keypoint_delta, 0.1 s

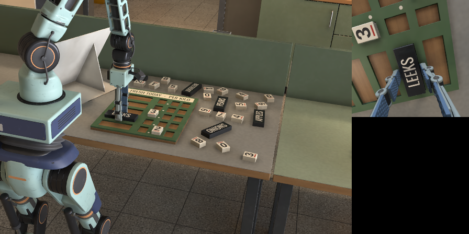R -158 812 1642, -1 100 1, -25 0 -97, 49. Base. Camera 850, 3 45 89, 100 -6 0

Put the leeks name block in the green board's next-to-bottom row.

R500498500502500508498500491 B500500500
